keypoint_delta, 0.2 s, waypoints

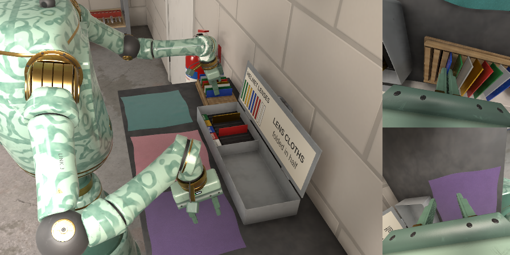R 40 738 644, 26 97 5, -94 26 -22, 50. L 105 805 1350, 25 97 4, -18 1 98, 2. Base. Camera 861, 0 59 81, 100 0 0

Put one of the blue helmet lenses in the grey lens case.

R501499501 L500497500500501504501501496 B500500500
